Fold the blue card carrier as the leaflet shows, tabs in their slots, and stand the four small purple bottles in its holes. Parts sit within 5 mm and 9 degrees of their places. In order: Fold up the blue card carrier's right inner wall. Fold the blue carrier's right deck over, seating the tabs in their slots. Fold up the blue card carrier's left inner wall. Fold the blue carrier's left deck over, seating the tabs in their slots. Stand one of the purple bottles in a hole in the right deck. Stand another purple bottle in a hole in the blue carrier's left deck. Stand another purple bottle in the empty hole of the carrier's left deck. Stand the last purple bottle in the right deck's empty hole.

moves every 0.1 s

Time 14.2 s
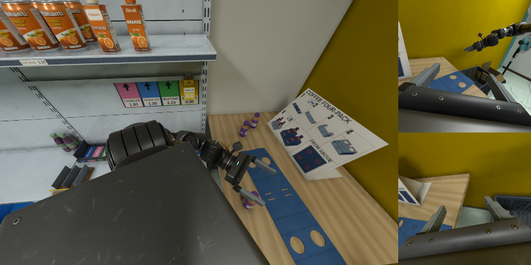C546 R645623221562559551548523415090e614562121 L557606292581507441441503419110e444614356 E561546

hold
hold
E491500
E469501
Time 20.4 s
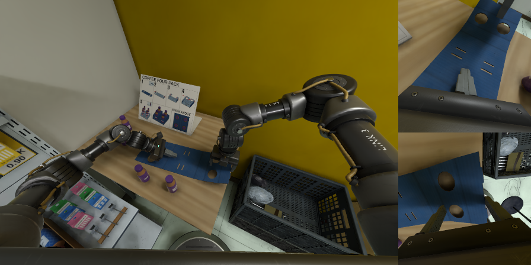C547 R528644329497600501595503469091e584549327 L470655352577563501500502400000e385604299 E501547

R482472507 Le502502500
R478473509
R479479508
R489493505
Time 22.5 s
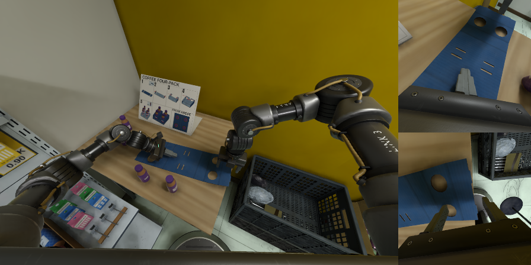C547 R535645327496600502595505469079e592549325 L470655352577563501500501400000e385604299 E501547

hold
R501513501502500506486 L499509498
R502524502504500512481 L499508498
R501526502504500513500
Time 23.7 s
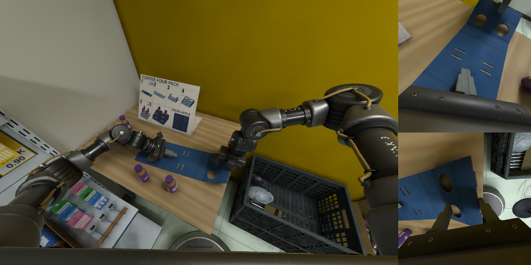C547 R530645329481598506593520470061e599554323 L470655352577564501500501400000e385604299 E501547

R486481505
R484482506
R483483506
R488489505
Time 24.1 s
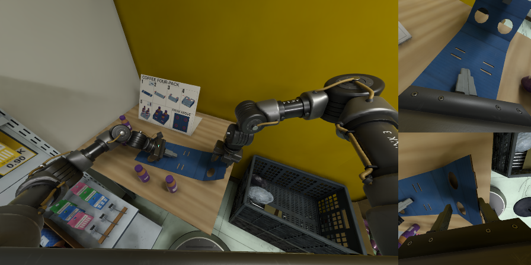C547 R525638331480598507593521470061e595548324 L470656352577564501500501400000e385604299 E501547

R493495503
hold
R499501501500500500460
R499501501500500500460
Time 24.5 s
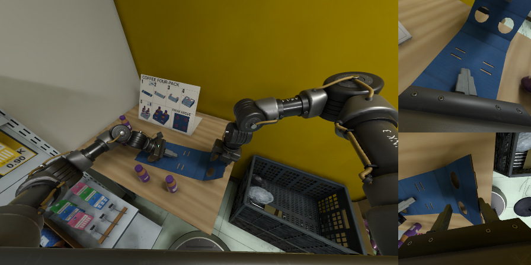C547 R524638331480598507593521470061e594547324 L470656352577564501500501400000e385604299 E501547

R499501501500500500460
R499501502500500500460
R499501502500500500460
R499501502500500500472
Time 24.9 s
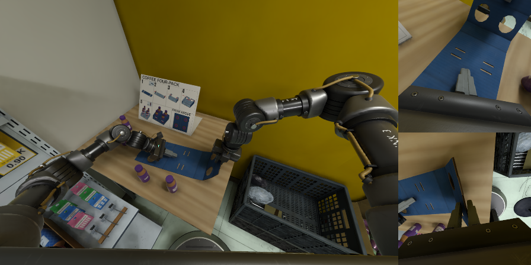C547 R524638331480598507593521470008e594547324 L470656352577564501500501400000e385604299 E501547

R499501501
hold
R501502500499500499500
R505508499497500493500
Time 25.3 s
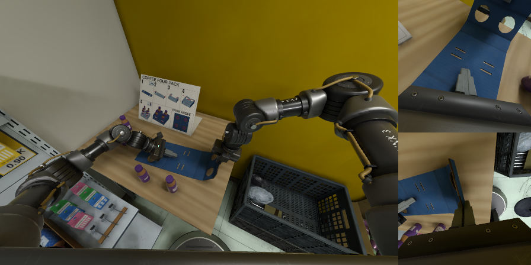C547 R524638331481598507593521470002e594547324 L470656352577563501500501400000e385604299 E501547

R509514498495500486500
R509518498493500481500
R508520498493500480500
R506521498493500480500e446499507
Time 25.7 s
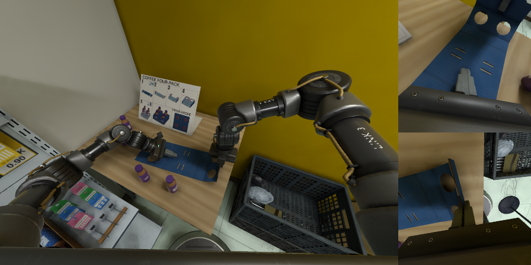C547 R528645330504600499595496469002e581548328 L470656352577563501500501400000e386604299 E501547

R505521499493500480500e441499504
R503521500494500480500e438502501
R501520501494500482500e443508498
R500514501497499488500
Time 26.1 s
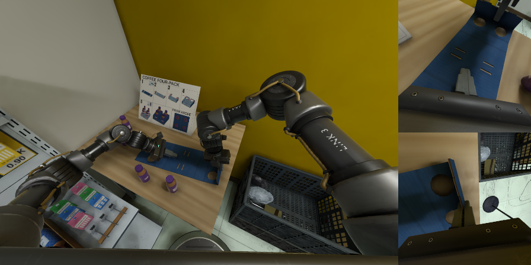C547 R529653330529595489590469470002e558549329 L470656352577563501500501400000e386604299 E501547

hold
hold
hold
hold
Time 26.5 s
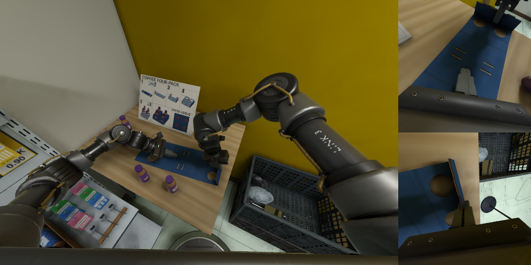C547 R528653330530595489590468471002e553550328 L470656352577564501500501400000e385604299 E501547

R499502502503500506540
R498504502505500512540
R496503501506500517540
R495502499506500518540
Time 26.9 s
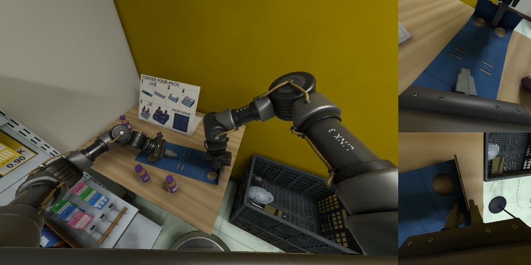C547 R528654330515599495594484469029e564550329 L470656352577564501500501400000e385604299 E501547

R494501496506500519540
R492501493507500519540
R490500491507500520537
R488499490506500520500
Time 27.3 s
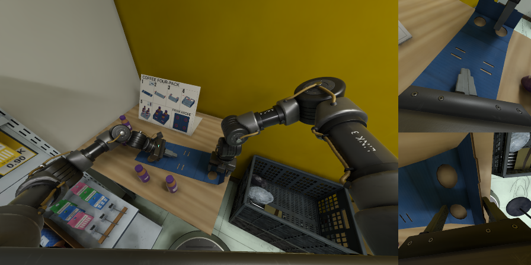C547 R524654327489599504594512469086e582552328 L470656352577563501500501400000e386604299 E501547

R486497490506500521500e542513490
R486497490506500519500e537517489
R490498494504500513500e525512492
Re512508496
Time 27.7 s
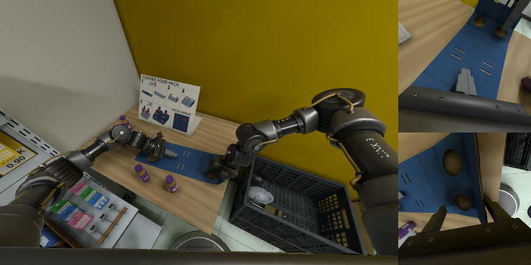C547 R520653323468594511589534471088e596558324 L470655352577564501500501400000e385604299 E501547

hold
hold
hold
hold
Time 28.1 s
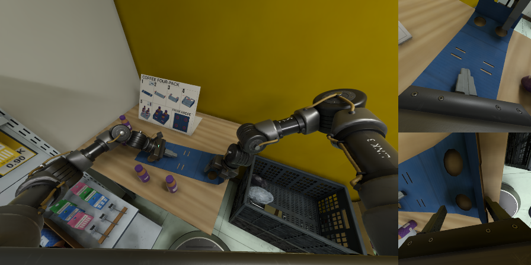C547 R520653323467594511589534471088e597558324 L470655352577563501500501400000e385604299 E501547

R493501502
R487500504
R485497504
R489493504
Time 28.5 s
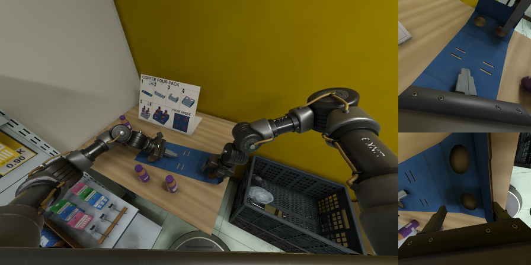C547 R516652324467594511589534471088e593558325 L470655352577563501500501400000e386604299 E501547

R492489503
R492485504
R489483505
R484482506
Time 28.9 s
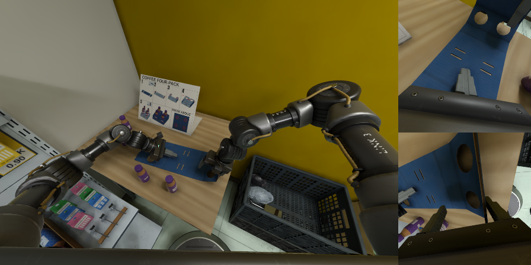C547 R512646325468594511589534471088e590553326 L470655352577564501500501400000e385604299 E501547

R478486508
R473490510
R469495511500500502500
R467498512501500504500e478503504
